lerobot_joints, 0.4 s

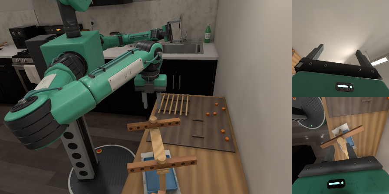R joints 111 78 -96 125 102 -100 148, 432 -383 1130, 0 -1 -100, 98 -19 0, 40. L joints 55 71 -50 113 26 5 -30, 653 286 1273, 74 -64 22, -14 17 98, 110. Torso joints 679. Base. Camera 426 -956 1504, -3 86 -51, 100 -2 -8
{"right_j1.pos": 110.8, "right_j2.pos": 77.9, "right_j3.pos": -95.8, "right_j4.pos": 124.5, "right_j5.pos": 101.6, "right_j6.pos": -99.6, "right_j7.pos": 148.2, "right_grip.pos": 36, "left_j1.pos": 54.8, "left_j2.pos": 71.2, "left_j3.pos": -49.7, "left_j4.pos": 112.9, "left_j5.pos": 25.6, "left_j6.pos": 4.6, "left_j7.pos": -30.1, "left_grip.pos": 100, "t1.pos": 679.3, "forward.pos": 0.0, "left.pos": 0.0, "turn_left.pos": 0.0}

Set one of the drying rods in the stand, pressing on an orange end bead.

{"right_j1.pos": 110.8, "right_j2.pos": 78.0, "right_j3.pos": -95.9, "right_j4.pos": 124.6, "right_j5.pos": 101.6, "right_j6.pos": -99.5, "right_j7.pos": 148.2, "right_grip.pos": 36, "left_j1.pos": 69.1, "left_j2.pos": 66.3, "left_j3.pos": -64.8, "left_j4.pos": 107.7, "left_j5.pos": -0.6, "left_j6.pos": 31.4, "left_j7.pos": -45.9, "left_grip.pos": 100, "t1.pos": 679.7, "forward.pos": -0.2, "left.pos": 0.0, "turn_left.pos": 0.0}
